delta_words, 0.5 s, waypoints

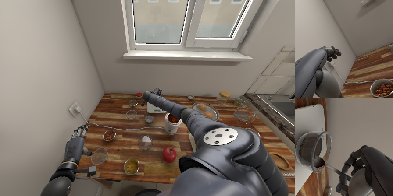R 128 571 674, 80 56 19, -20 -4 98, 0, tips 19 35 107, 19 54 109, 7 44 65, -10 42 58, -21 41 53. L -303 508 248, -2 76 65, 24 64 -73, 96, tips 15 23 117, 21 -117 117, 4 -117 118, -13 -118 115, -27 -112 97. Base. Head -37 41. Camera 681, 0 66 75, 100 0 0

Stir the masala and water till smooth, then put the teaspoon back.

R right 4 down 1 away 33 tipaway 0t500505497i501495497m500500501r500500501l501500500 L right 0t499500500i500499499m500500500l499498498
